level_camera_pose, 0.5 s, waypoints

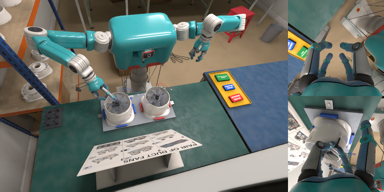R -165 655 405, 44 87 -23, 51 -3 86, 9, tips 0 -12 123, 77 0 121, 0 11 124, -80 0 120. L 357 584 668, -1 100 -1, -98 -1 -22, 31, tips 0 22 123, 22 0 123, 0 -22 123, -22 0 123. Base. Camera 764, 5 84 54, 100 -6 0
R459664351544587477551497586009t500500500i500500500m500500500r500500500 L589646417499600499402499478031t500500500i500500500m500500500r500500500 B500500500

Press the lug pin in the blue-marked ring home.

R458658350544587477551497586023t500494500i511500493m500508499r491500494
